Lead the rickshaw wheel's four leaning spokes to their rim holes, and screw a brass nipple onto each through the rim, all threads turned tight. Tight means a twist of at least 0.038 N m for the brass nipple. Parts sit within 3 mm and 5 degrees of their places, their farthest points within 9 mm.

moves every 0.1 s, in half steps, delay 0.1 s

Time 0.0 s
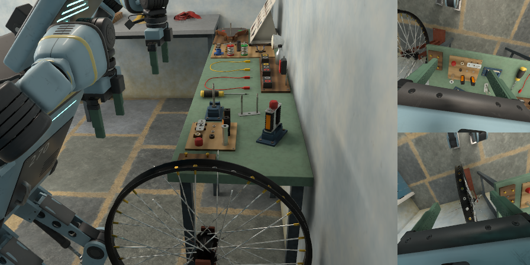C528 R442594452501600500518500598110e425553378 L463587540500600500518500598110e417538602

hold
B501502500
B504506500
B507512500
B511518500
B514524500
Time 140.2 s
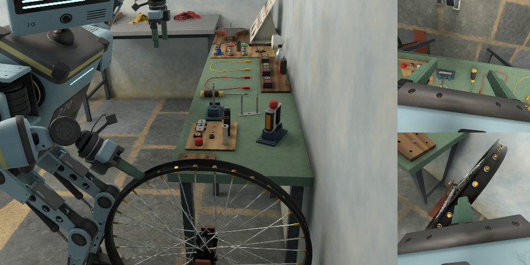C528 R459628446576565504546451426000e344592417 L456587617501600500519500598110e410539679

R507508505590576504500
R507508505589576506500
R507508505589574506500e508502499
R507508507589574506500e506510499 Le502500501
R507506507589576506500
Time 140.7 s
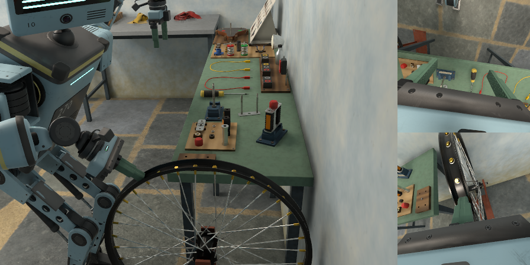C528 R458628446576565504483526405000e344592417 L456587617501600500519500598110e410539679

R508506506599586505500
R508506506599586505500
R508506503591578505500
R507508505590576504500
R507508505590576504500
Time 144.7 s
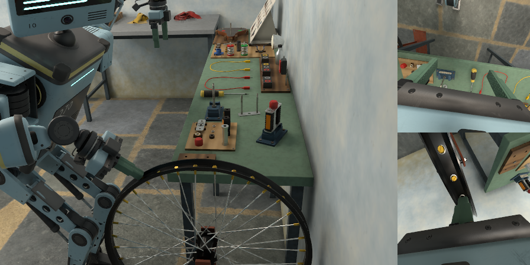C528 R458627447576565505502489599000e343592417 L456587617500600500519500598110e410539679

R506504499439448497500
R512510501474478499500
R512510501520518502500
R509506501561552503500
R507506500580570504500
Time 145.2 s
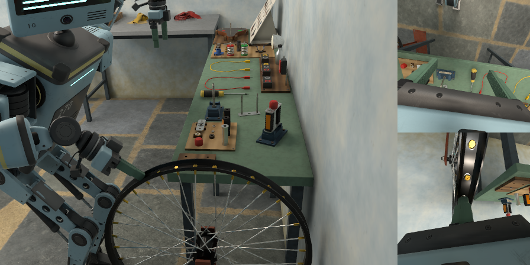C528 R459628447576565505484512598000e345592417 L456587617501600500519500598110e410539679

R506506502587574504500
R508506503589576506500
R508506506589576506500
R508506506588576503500
R508508503588576503500
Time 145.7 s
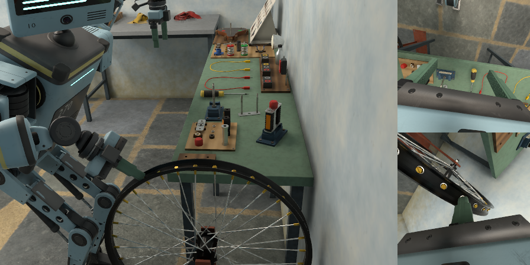C528 R459628446576565505547441566000e345592417 L456587617501600500519500598110e410539679

R508508503589576506500
R507508505590576507500
R507508505590576504500
R505506506587576504500
R507506507589576506500
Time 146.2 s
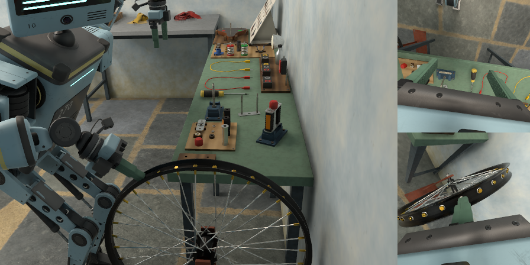C528 R459628446576565504562429466000e344592417 L456587617501600500519500598110e410539679

R509506508590576504500
R508508506590576504500
R507508505590576504500
R507508505589576506500
R507510505589576506500
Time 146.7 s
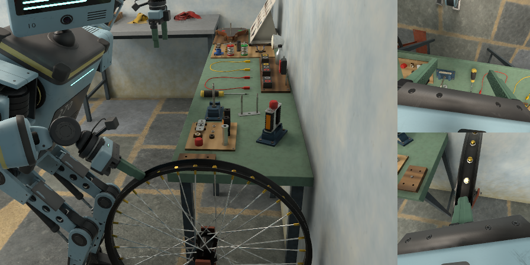C528 R459628446576565504514491401000e345592417 L456587617501600500519500598110e410539679

R505508506590576504500
R507508507590576504500
R507506507589576506500
R508508506589576506500
R507508505590576504500e506510499 Le502500501
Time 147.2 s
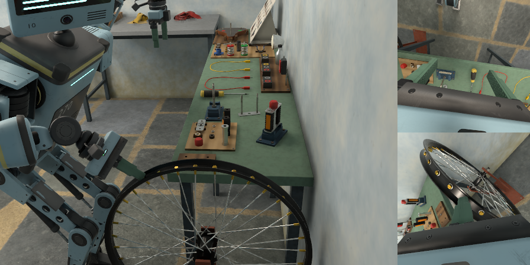C528 R459628446576565504450561438000e345592417 L456587617501600500519500598110e410539679

R507508505590576504500
R507508505599584505500
R505508506596580506500
R505508506589576506500
R506506509573560504500
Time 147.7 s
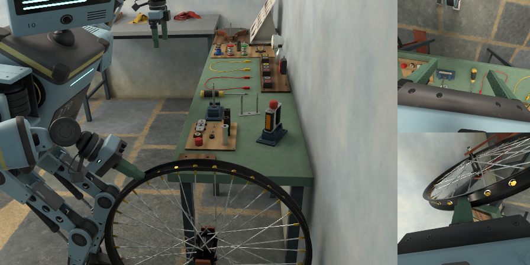C528 R459628446576565504439569539000e345593417 L456587617501600500519499598110e411539679

R507506507540532501500
hold
R507508505
hold
R504504505
R497500505
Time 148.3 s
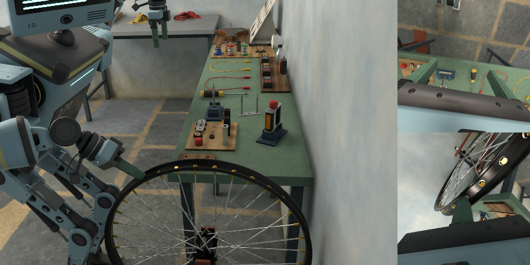C528 R459628446576565504449555566000e345593417 L456587617501600500519500598110e411539679

R492496504486484500500
R494496501452456498500
R498498499425434496500
R500500500416426495500
R500500500416426495500
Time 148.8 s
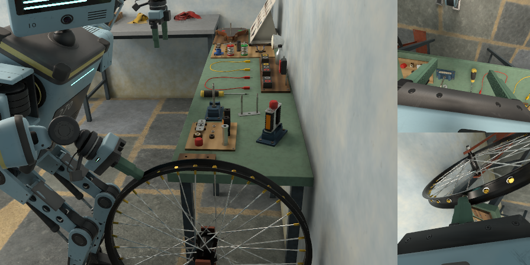C528 R458627447576565505435574519000e344592417 L456587617500600500519500598110e411539679

R500500500416426495500
R500500500414424494500
R500500500413424495500
R500500500414426494500
R500500500414424494500
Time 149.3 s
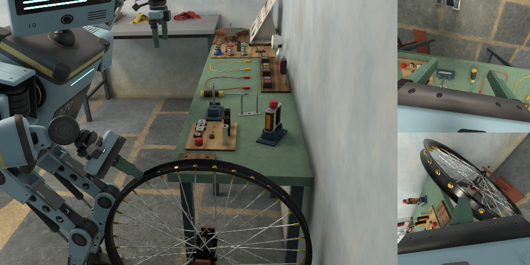C528 R458627447576565505461551424000e344592417 L456587617500600500519500598110e411539679

R500500500416424495500
R500500500415426497500
R500500500414426494500
R500500500414424494500
R500500500415426497500
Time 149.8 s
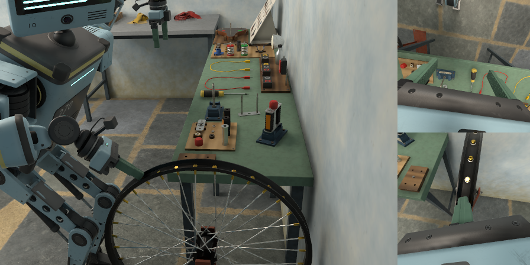C528 R458627447576565505527476407000e344592417 L456587617500600500519500598110e411539679

R500500500415426497500
R500500500414424494500
R500500500414424494500e498504499
R500500500416424495500
R500500500415424497500
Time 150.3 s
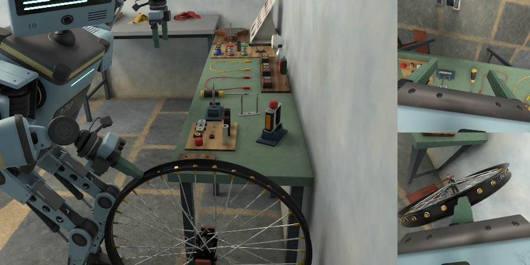C528 R458627447576565505565425486000e343592417 L456587617500600500519500598110e411540679

R500498500413426496500
R500500500414426494500
R500500500416424495500
R498500499415424497500
R500502500413426496500
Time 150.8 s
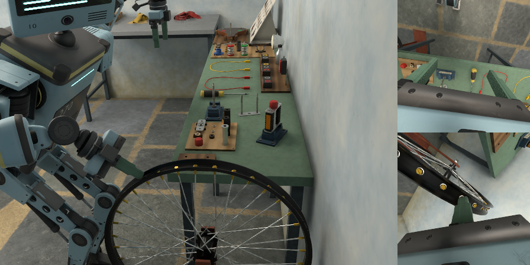C528 R458627447576565505536451580000e343591417 L456587617501600500519500598110e411540679

R500500500414426494500
R500500500416424495500
R503500500423432495500
R509506501453460497500
R512512501490492500500
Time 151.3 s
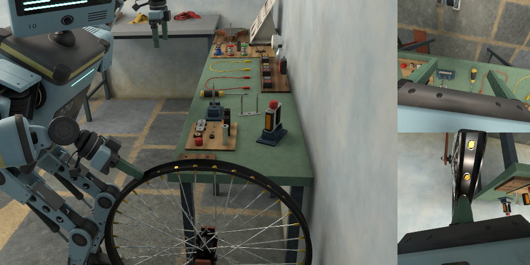C528 R458627447576565505475522594000e343591417 L456587617500600500519500598110e411540679

R508508499537532503500
R507508500570562505500
R506508502584574505500
R506508502589576506500
R506508502589576506500
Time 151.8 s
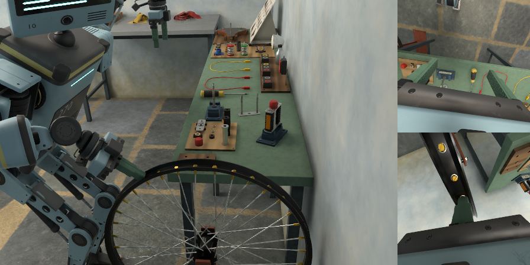C528 R459628446576565504516475596000e345592417 L456587617501600500519500598110e411540679

R507508505589576506500
R507508505587576504500
R507508505590576504500
R505510503590576504500
R507510505589576506500
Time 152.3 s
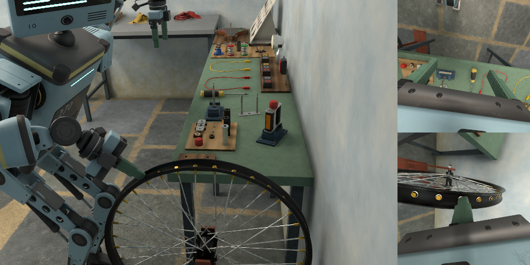C528 R459628446576565505563425521000e345591417 L456587617501600500519500598110e411540679

R505510506589576506500
R505508506589576506500
R506508509589574506500
R507508507590576504500
R507510505590576504500
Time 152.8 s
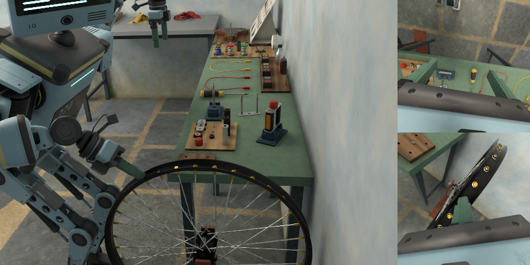C528 R459628446576565504545452425000e345591417 L456587618501600500519500598110e411540679

R505510503590576504500
R505510503589576506500
R505510506590576507500
R505510506589574506500
R507510505589576506500
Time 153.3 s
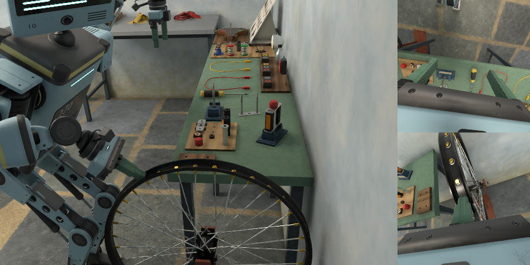C528 R459628446576565504480529406000e345591417 L456587617501600500519500598110e411540679

R507508505589576506500e506512499 Le502500501
R507510505589576506500
R505510503599584505500
R505510503596582506500
R504510505590576507500
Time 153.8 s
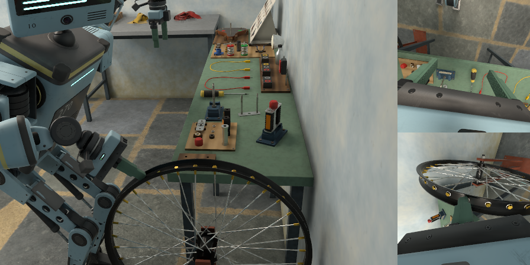C528 R459628446576565504437576485000e345592417 L456587617501600500519500598110e411540679

R504510508589574506500
R504508508587574504500
R504508508561550503500
R505508506528520502500
hold
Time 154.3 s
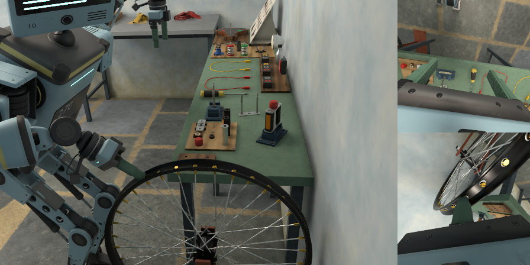C528 R459628446576565504448557564000e345592417 L456587617501600500519500598110e411540679

hold
R499504504
R492498504496494502500
R493496503466470500500
R497496500435442496500
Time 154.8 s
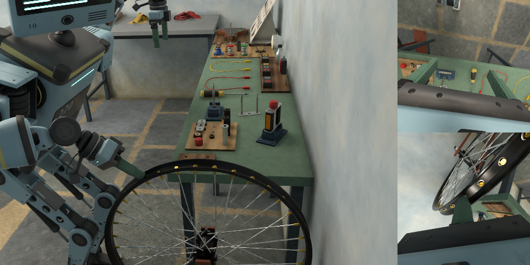C528 R458628447576565505446558561000e344592417 L456587617500600500519500598110e411540679

R499500502419428494500
R500500500414424494500
R500500500413424495500
R500500497415426497500
R500500500416426495500
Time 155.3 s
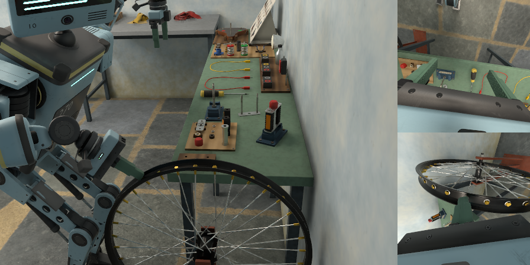C528 R458627447576565505440572465000e344592417 L456587617500600500519500598110e411540679

R500500500414424494500
R500500500414424494500
R500500500413424496500
R500500500416426495500
R500500500416426495500
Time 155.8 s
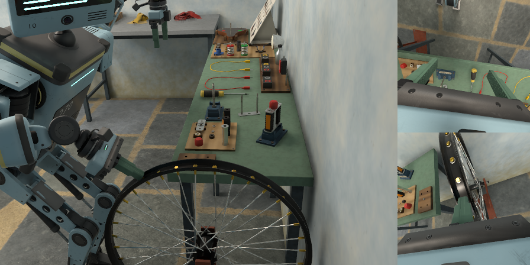C528 R458627447576565505494514401000e344591417 L456587617500600500519500598110e411540679

R500500500413424496500
R500500500413424496500
R500500500416424495500
R500500500416424495500
R500500500414426494500
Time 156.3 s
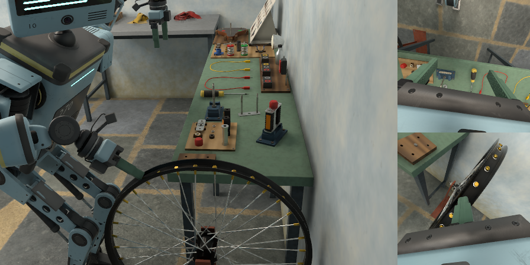C528 R458627447576565505554442439000e344591417 L456587617500600500519500598110e411540679

R500500500414426494500e500506497
R500500500413424496500
R500500500413424496500
R500500500416426495500
R500500500416424495500
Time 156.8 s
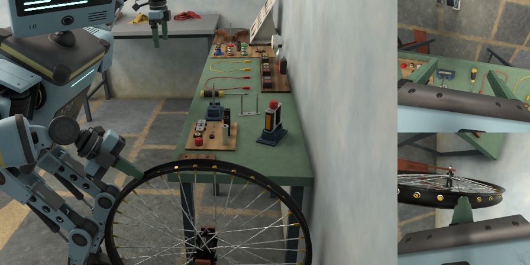C528 R458627447576565505558429540000e344591417 L456587617500600500519500598110e411540679

R500500500415424497500
R500500500413426496500
R500500500414426494500
R500500500414424494500
R500500500416426495500
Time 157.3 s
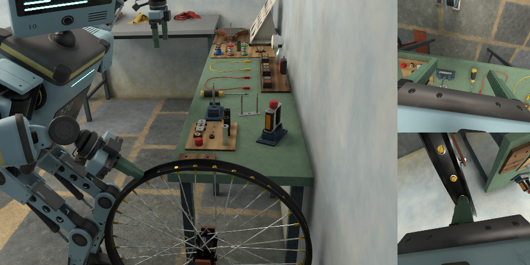C528 R458627447576565505502489599000e344591417 L456587617500600500519500598110e411540679

R507506500439448497500
R516514501
R514514500520518502500
R513512499560552505500
R512512501581570505500
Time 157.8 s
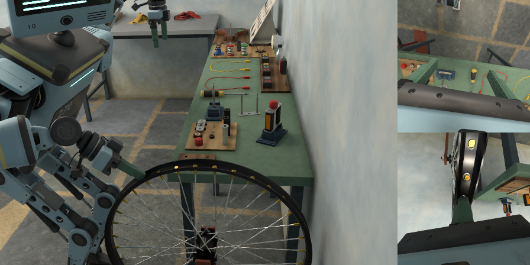C528 R459628447576565505484512598000e345591417 L456587617501600500519500598110e411540679

R510512502587576504500
R510512502589576506500
R511512505590576504500
R511512505590576504500
R511514505589576506500
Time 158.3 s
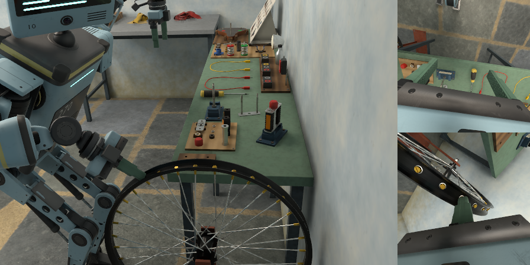C528 R459628446576565504547441566000e345591417 L456587617501600500519500598110e411540679

R509514504589576506500
R509514504591576505500
R508516506591576505500
R509514508590574504500
R508514510591576505500
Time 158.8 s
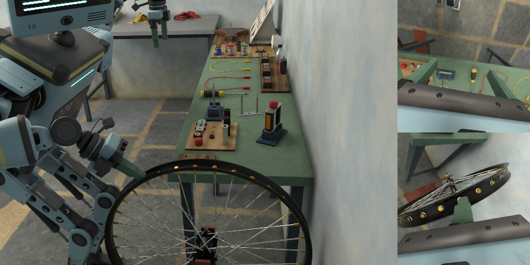C528 R459628446576565504564427477000e345591417 L456587617501600500519500598110e411540679

R509514508591576505500
R510514507590576507500
R508514506590576507500
R508516506590576507500
R508516506591576505500
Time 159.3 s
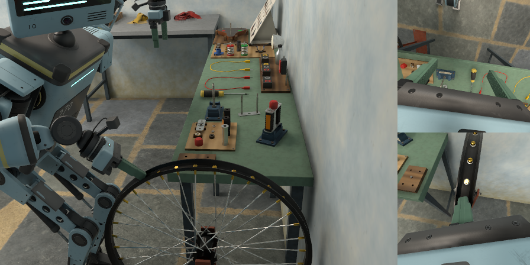C528 R459628446576565504514490401000e345591417 L456587617501600500519500598110e411540679

R507516507590576504500
R509514508590576507500
R509514508590574507500
R509514508591576505500
R508516506591576505500
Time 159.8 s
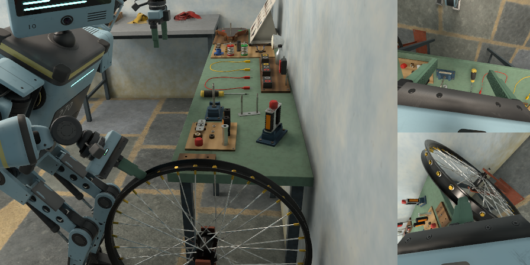C528 R459627446576565504451561438000e345591417 L456587618501600500519500598110e411540679

R507518505590576507500
R507518505590576507500
R507516507590576507500
R509514508591576505500
R509514508575562504500
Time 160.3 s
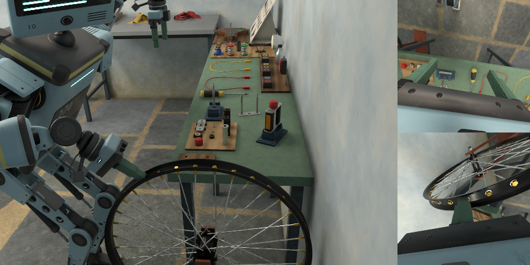C528 R459628446576565504439569538000e345591417 L456587617501600500519500598110e411540679

R509514508542532502500
R507516507515510503500
hold
R507516507505500503500
hold
hold
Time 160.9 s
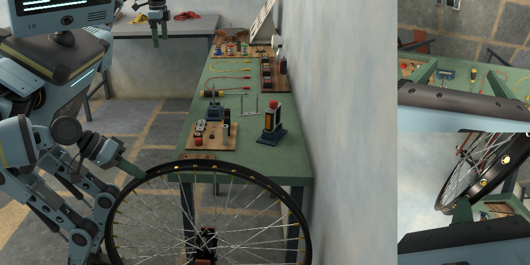C528 R460628446576564504450556566000e345591417 L456587617501600500519500598110e411540679

R498508506
R491502506499494502500
R491500506468468500500
R494498501433442498500
R498498499417426496500
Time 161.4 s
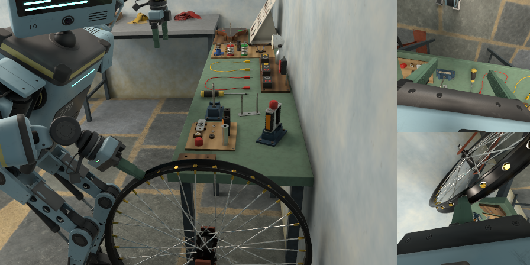C528 R458628447576565505441565547000e344590417 L456587618500600500519500598110e411540679

R500500500413422495500
R500500500411422494500
R500500500414426494500
R507508500443450497500
R516514501481484499500
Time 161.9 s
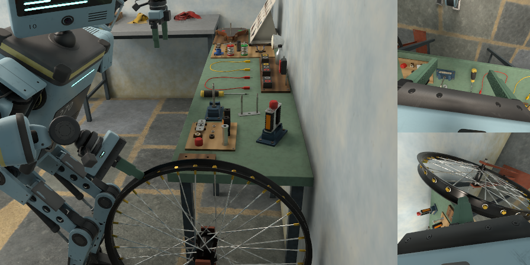C528 R458628447576565505446566448000e344589417 L456587617501600500519500598110e411540679

R514510500528524502500
R512510501565558504500
R512510501584574505500
R510510502590576504500
R511510505588576503500
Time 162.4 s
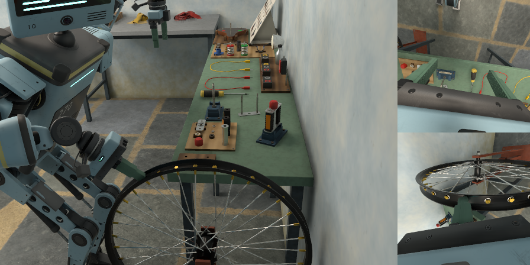C528 R459628446575566504434575502000e345591417 L456587617501600500519500598110e411540679

R511510508587576504500
R505506506568556504500
R497500505535526502522
R491494503488488499500
R487488501446452497500
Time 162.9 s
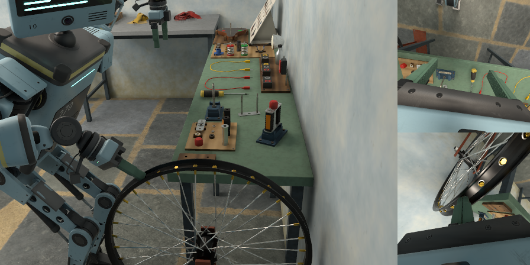C528 R459628446575565505448556564004e345590417 L456587618500600500519500598110e411540679

R486492502423430495500
R488490499416424495500e488490504
R491492499436444497500e489496502
R496496499472474498500e496500502
R500500500493494500500
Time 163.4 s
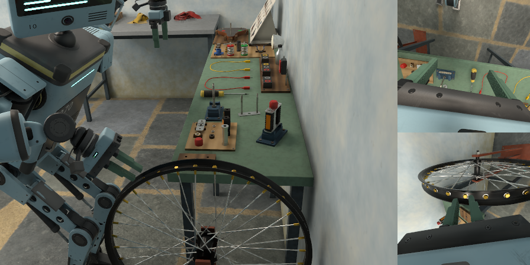C528 R456626446575565505435575489022e341587418 L456587617500600500519500598110e411540679

hold
hold
R498500499
R493496500
R486488500498498499540
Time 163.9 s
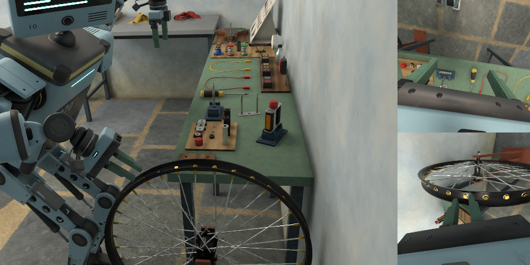C528 R455625446575565505435575488022e341587418 L456587617500600500519500598110e411540679

R481472503493494503540
R477458508485486507540
R483446517474472513540
R492440526463462518540
R499444526462460520540
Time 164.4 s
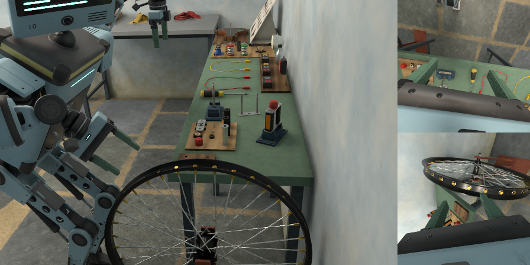C528 R451615449570571505434568467077e339585418 L456587617501600500519500598110e411540679

R500452522469464517500
R500466514478474511500
R500480510485484507500
R499490504
R499496502499498502500
